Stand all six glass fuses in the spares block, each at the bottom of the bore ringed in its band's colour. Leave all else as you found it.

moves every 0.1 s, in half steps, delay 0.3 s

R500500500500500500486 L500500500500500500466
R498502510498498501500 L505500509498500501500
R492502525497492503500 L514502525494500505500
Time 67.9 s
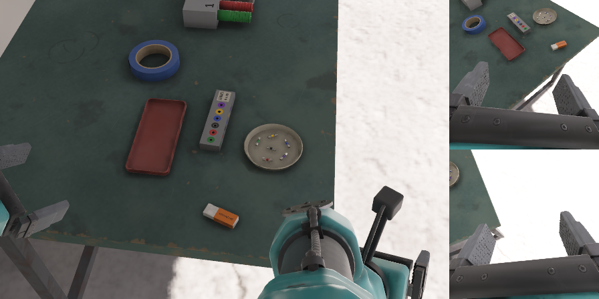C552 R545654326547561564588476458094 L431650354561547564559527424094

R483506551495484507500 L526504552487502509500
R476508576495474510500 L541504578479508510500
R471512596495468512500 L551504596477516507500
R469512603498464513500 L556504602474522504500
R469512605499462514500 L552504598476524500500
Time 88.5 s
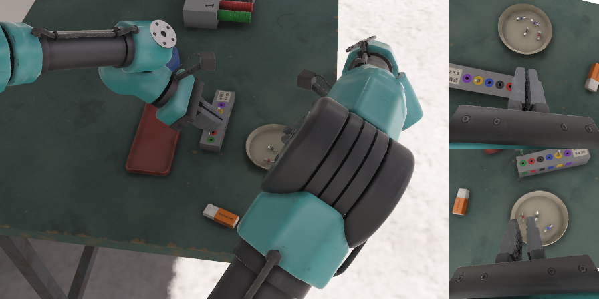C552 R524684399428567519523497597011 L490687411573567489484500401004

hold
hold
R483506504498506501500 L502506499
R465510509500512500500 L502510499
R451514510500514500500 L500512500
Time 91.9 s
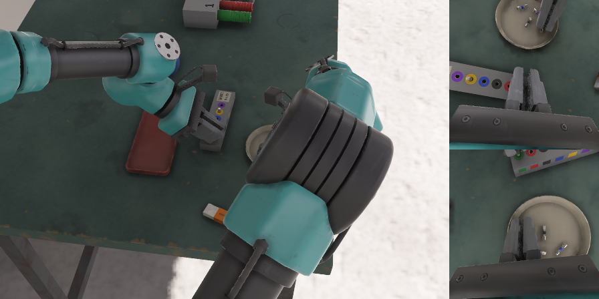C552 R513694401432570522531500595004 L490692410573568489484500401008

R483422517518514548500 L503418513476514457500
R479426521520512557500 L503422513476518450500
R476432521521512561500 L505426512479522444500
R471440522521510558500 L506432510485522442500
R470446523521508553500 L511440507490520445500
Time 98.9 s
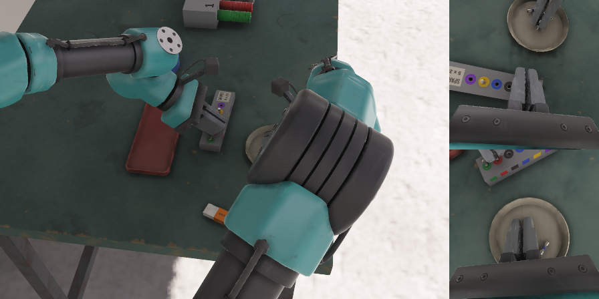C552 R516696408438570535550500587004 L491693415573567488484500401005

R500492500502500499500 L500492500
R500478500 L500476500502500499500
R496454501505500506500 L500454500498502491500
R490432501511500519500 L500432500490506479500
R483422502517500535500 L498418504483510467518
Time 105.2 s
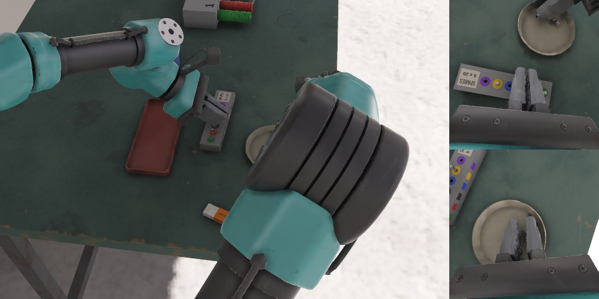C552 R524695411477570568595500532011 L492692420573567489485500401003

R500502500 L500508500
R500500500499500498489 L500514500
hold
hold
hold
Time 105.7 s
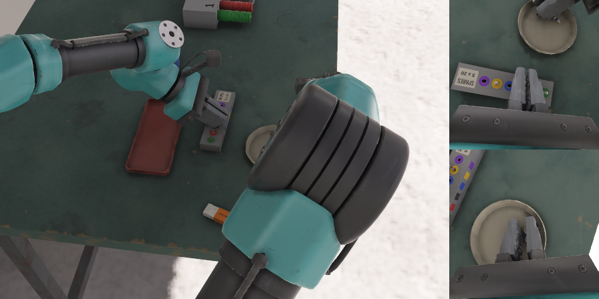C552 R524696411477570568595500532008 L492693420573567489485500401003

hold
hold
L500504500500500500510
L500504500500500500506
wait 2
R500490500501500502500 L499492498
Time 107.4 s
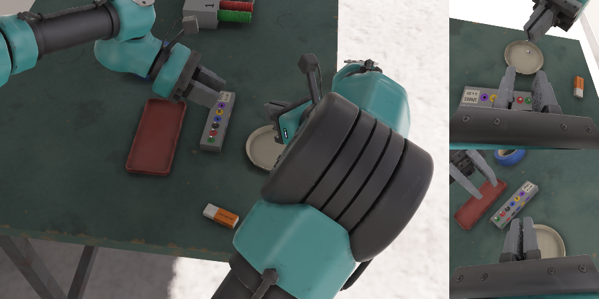C552 R514673410437541566576512564004 L491671418588538471472493404026

R464480504523480517500 L514472488498510476500
R477490504511490507500 L514486488498506489500
hold
hold
hold
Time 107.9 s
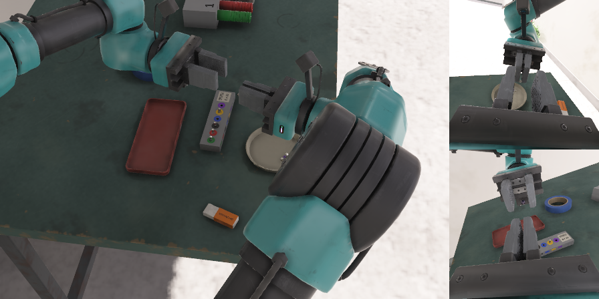C552 R502661410412498547547501588004 L494657415590499456456499410026

L507508496500500500487
L515516493
L518520490
L516518491
L513514494
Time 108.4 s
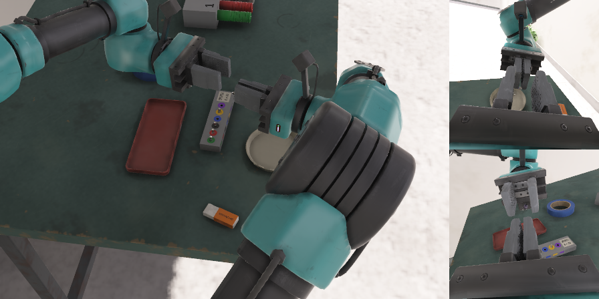C552 R501661411411497545545500589004 L495657414589497455455500411023

L509510495
L504506499
hold
L500500500
L500500500500500500487
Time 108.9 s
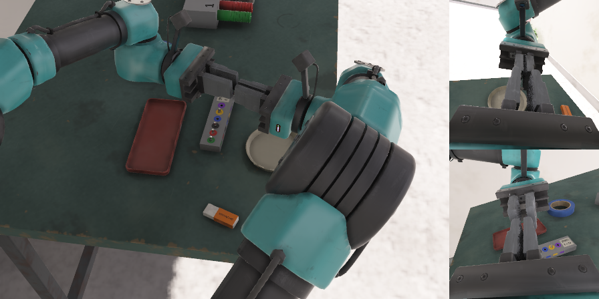C552 R501661411411497545545500589004 L499661412589497455455500411013

L500500500
hold
hold
hold
hold
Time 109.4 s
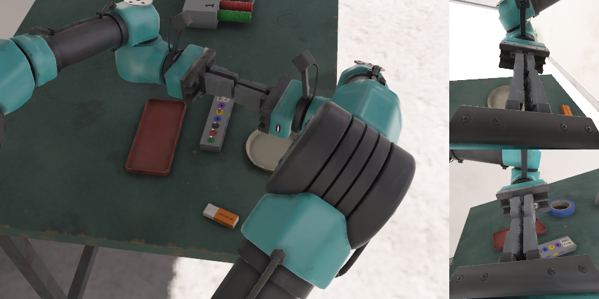C552 R501661411411497545545500589004 L499661412589497455455500411004

R500500500500500500512
hold
hold
hold
R505500496496506501495 L494502505500498503500
R513502491491514502500 L484506511501496510500
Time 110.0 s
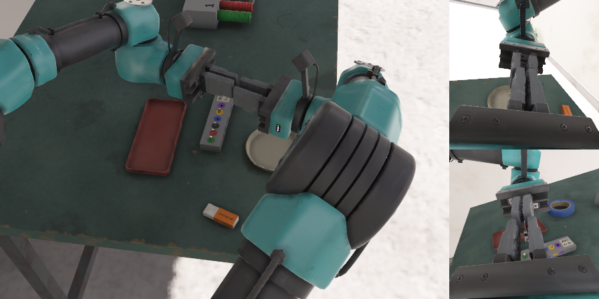C552 R501661411411497545545500589016 L499661412589497455455500411004

R524508485482530500500 L476518521504490526500
R528518481463550497500 L474534531509484548500
R527524477448560492500 L479548534515480561500
R526530475437564488500 L487562534523476567500
R522532476436564486500 L496570529525474563500
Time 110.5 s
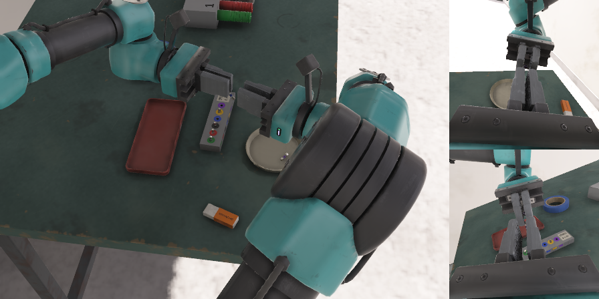C552 R504662408420502559559509580011 L495664415591509460460495409004

R520532477440564485500 L498566525524478550500
R519534476446564483500 L501564520520484538500
R516532479457558484500 L502546511511490522500
R514530480464554483500 L502530506
R513528481469550482500 L500522503501498504500
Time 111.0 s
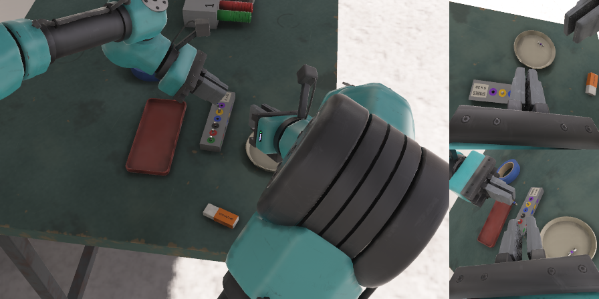C552 R510670403461544581591531527011 L493679422580558482480497402004

R508522485480540486500 L501514502
R503516492490530488500
R503514495495524488500
R503512497494522490500
R505516493492522491500
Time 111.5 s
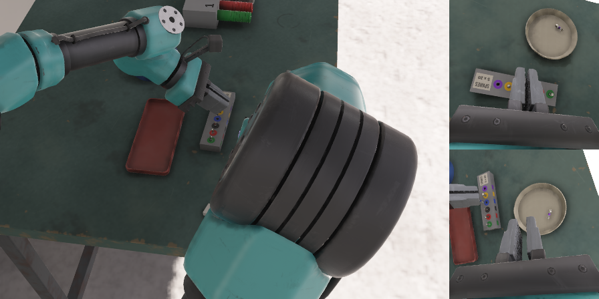C552 R514678397508571570594518471011 L493688424573567488484500401004

R505520490494526487500
R508528485497534481500
R507532486499532480500
R506528495500518487500
R504522499500508494500
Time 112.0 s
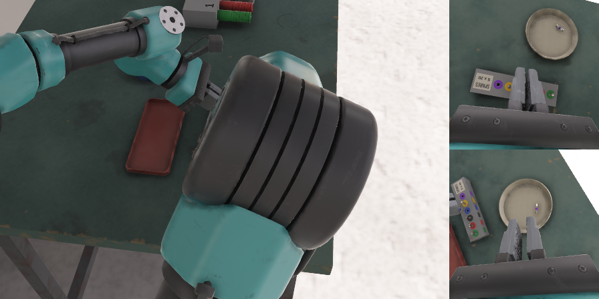C552 R515683394531573561585507449011 L493688424573567488484500401004

hold
hold
hold
R511506516500502500500 L498506501
R524514532500504500500 L498512501
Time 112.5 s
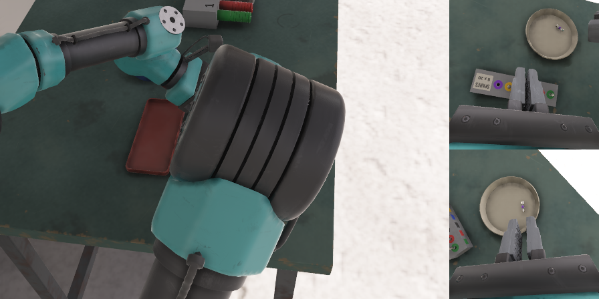C552 R517688393544570556578500438011 L493688424573567488484500401004

R532524544498506501500 L500514500
R533526545500506500500 L500510500
R524526532 L500508500
R511522516 L500506500
R504516507 L500506500
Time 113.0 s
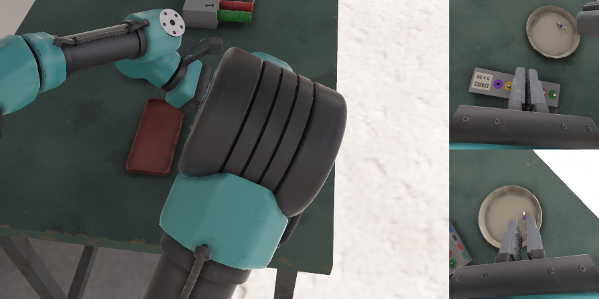C552 R522692400546571554576500435011 L493690424573567488484500401004

R501514502 L500508500
hold
hold
hold
R499502498 L500508500
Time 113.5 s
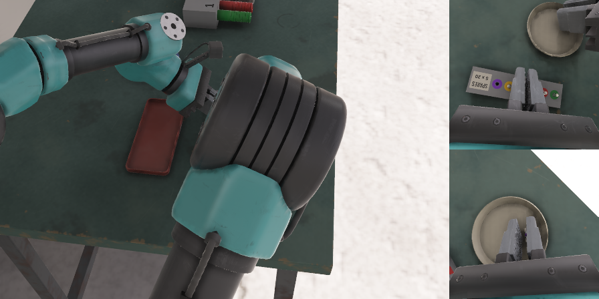C552 R524696404546570554576500435011 L493692424573567488484500401004

R499500498498500501489 L500514500
R500500500
hold
L500504500
hold
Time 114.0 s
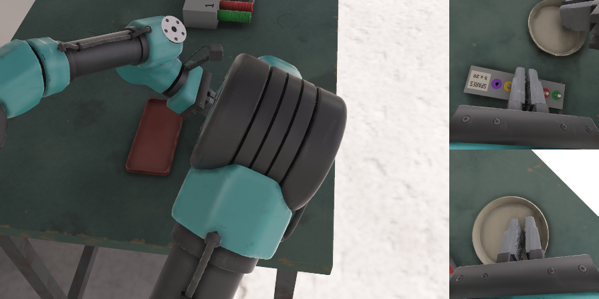C552 R524696404546570554576500435005 L493693424574567488484500401004

hold
L500504500501500502510
L500504500501500502505
hold
hold
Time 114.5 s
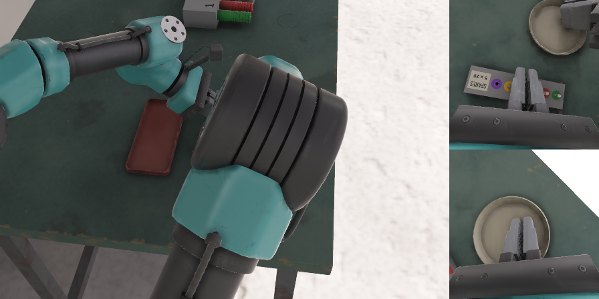C552 R524696404546571554576500435004 L493693424573567488484500401007

R500490500502500499500 L500492500
R500476500 L500476500502500499500
R496460501502488506500 L497452497499502490518
R488452505503470516500 L496432493490508479500
R484448509507454523500 L495422488484512469500
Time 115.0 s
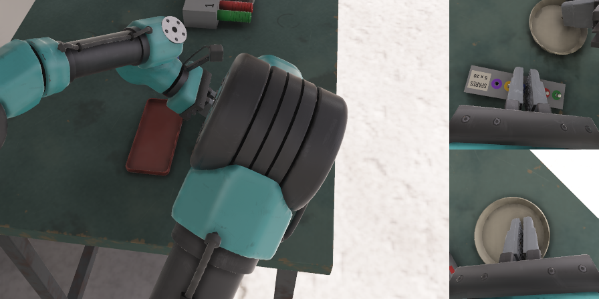C552 R524694404546570555576500435004 L493692424573567489484500401008

R479452513512444524500 L497422484482516460500
R478464508515444521500 L496432483482516460500
R483476504515458514500 L495456488487514469500
R490482503515472508500 L499474493492510478500
R491486505515476505500 L500482494493506482500
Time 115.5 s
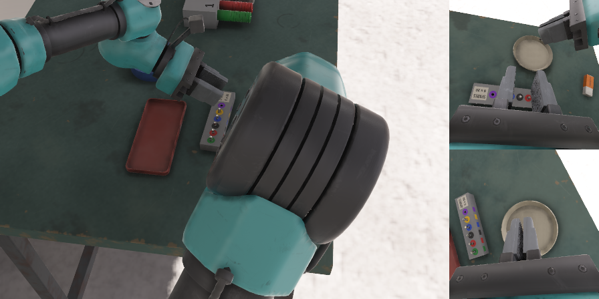C552 R520682406509569572594518471004 L492673421587542473474494404026

R492484506515476505500 L500482494494506484500
R490486503514476507500 L498480494495506485500
R491488502512478508500 L499482493495506485500
R491488502511478507500 L499480493495506485500
R485484505519470507500 L502478490496508480500
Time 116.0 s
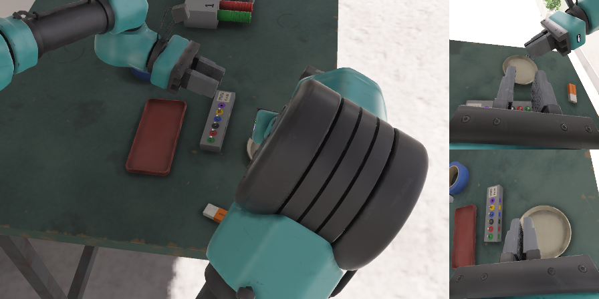C552 R517677407487559580597526496004 L492666419590525466466493406026

R475472505538452510500 L505464485494510468500
R471464506553438513500 L508460482493512464500
R467460507560434515500 L511470482496510474500
R466462506563434515500 L514486485500506487500
R466466506557434512500 L509492492
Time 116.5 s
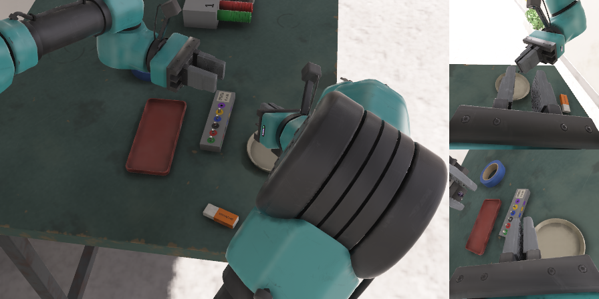C552 R512670408453534581588527539004 L493658416591502458458498409026

R467472507548436507500 L503498497
R468478509532452504500
R472488511517472501500 L500500500500502500500
R484494509507488499500
hold
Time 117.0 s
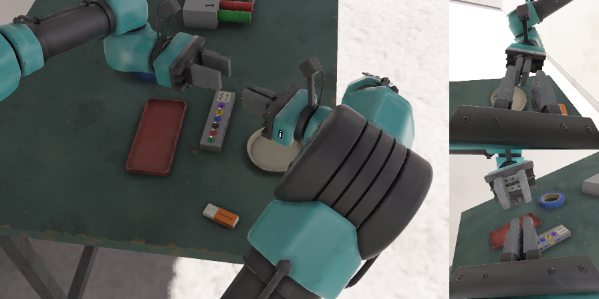C552 R503662410413498550549503587004 L495656414589497455455500411026

hold
hold
L507508496500500500487
L513516491
L518522490
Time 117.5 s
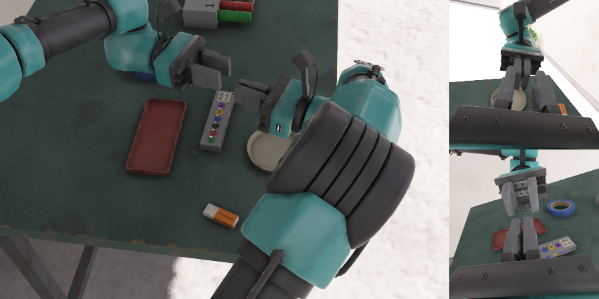C552 R501661411411497545545500589004 L495656414589497455455500411026

L516520491
L513514494
L509508495
hold
L502502499
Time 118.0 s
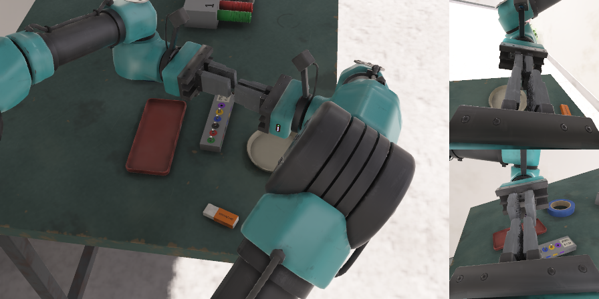C552 R501661411411497545545500589004 L498660412589497454454500411013

L500502500500500500487
hold
L500500500
R500500500
hold
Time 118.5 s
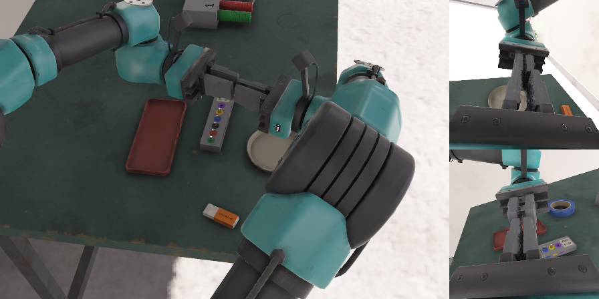C552 R501661411411497545545500589004 L499661411589497455455500411005

hold
R500500500500500500512
hold
hold
hold
R507500496499502498540 L495502504500498503500
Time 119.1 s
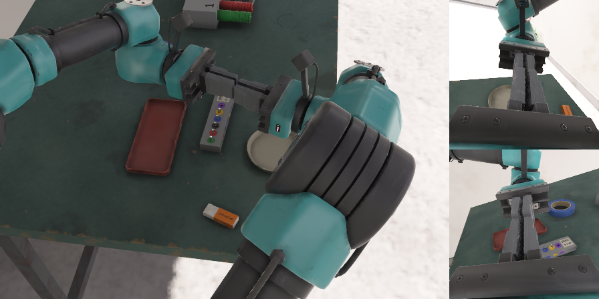C552 R501661411411497545545500589014 L499661411589497455454500411004

R523498490493504495540 L486504512498496507500
R544496481484508485540 L480512525501492520500
R563494472474514470540 L479524537507486536500
R576490466464520457537 L484534546510480549500
R579488464459524449500 L492544549513476555500
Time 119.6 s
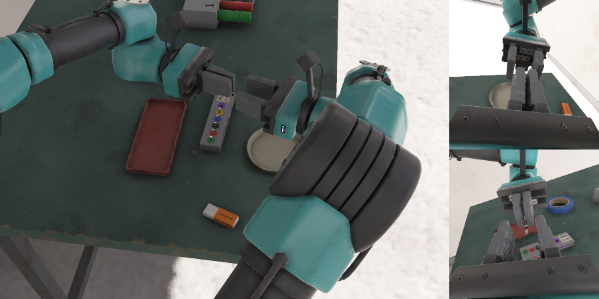C552 R506661408412504548548503588043 L497663414590503457457497410004

R576488466462528446500 L499552551516472555500
R572488470467530449500 L500556550519470553500
R554490477475526458500 L503560547519472547500
R529492488487518472500 L505560540518476537500
R513496497493510482500 L503556531514482525500
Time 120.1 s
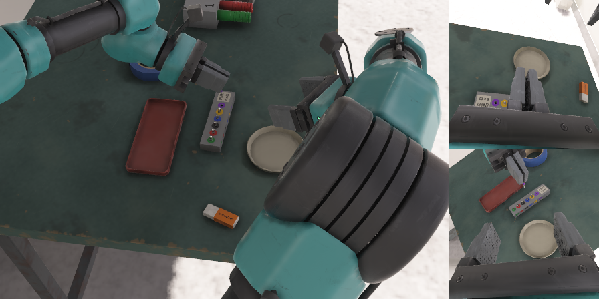C552 R526658399438555555569505572080 L494675427585549480481493402004

L503542516508490512500
L502526509
hold
L500504500498498501500
hold
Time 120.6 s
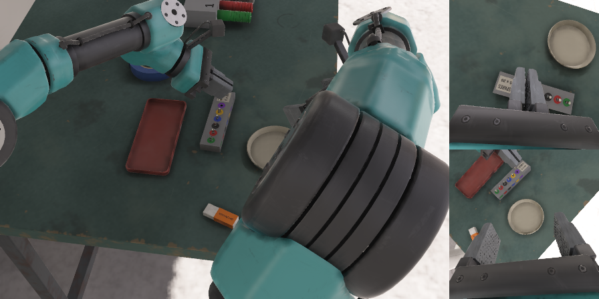C552 R530657397451567556575500566080 L495687434575566496494500400004

L500500500500500500500
L500502500
L500508500
L500514500
L498512501
L500510500
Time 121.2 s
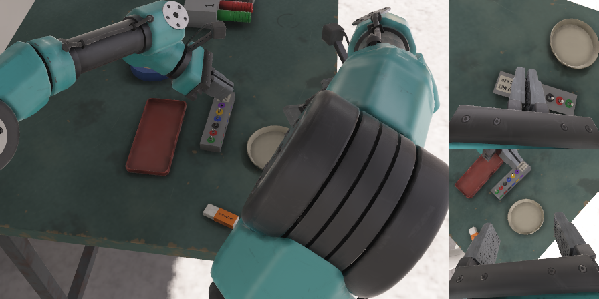C552 R530657397451567556575500566080 L495688434575566496495500400004

L500506500
L500506500
L500506500
L500506500
hold
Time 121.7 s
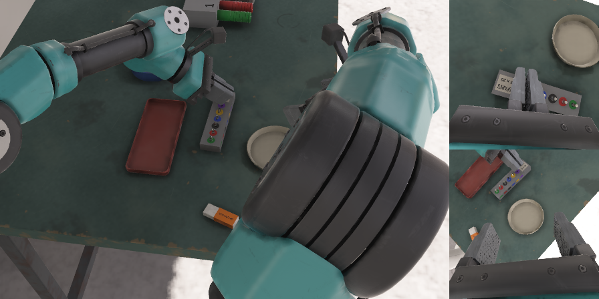C552 R530657397451567556575500566080 L495691434575566496495500400004

hold
hold
L500508500
L500514500
hold
hold
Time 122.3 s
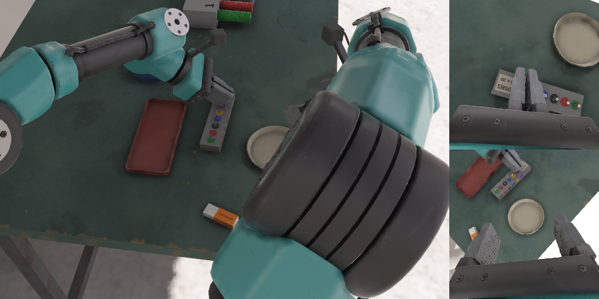C552 R530657397451567556575500566080 L495692434575566496495500400004

hold
L502502499500500500510
L502502499500500500505
hold
hold
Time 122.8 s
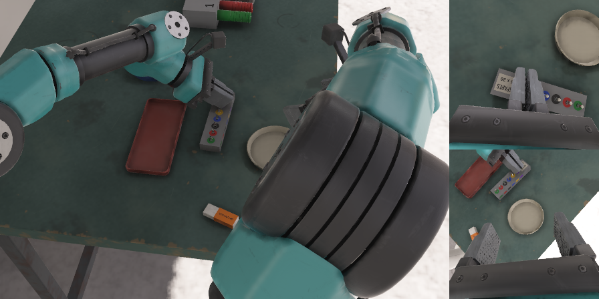C552 R530657397451567556575500566080 L495694434575566496495500400008

hold
hold
L498490501
L498472501502500499500
L484448500502502499540
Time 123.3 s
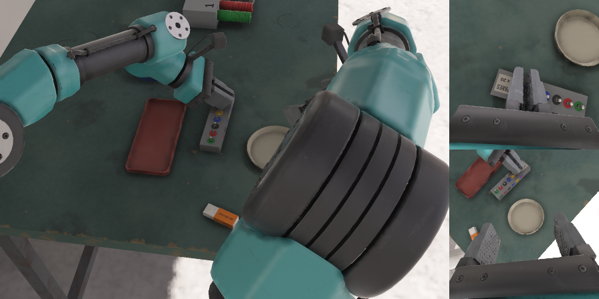C552 R530657397451567556575500566080 L495694434575566496495500400008

L456428501503502500540
L430420504501500502540
L422430504498500501540
L430448504497500503540
L449468505497500503540
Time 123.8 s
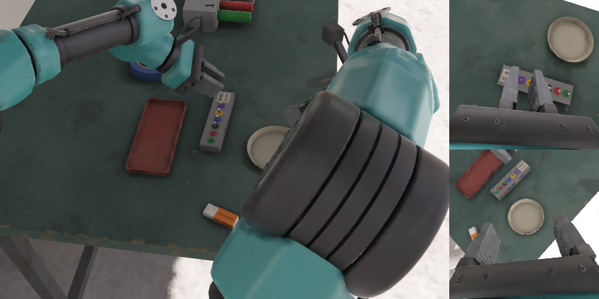C552 R530657397451567556575500566080 L487679434575566497495502400027

L473484502498500501535
L490494501
hold
hold
hold
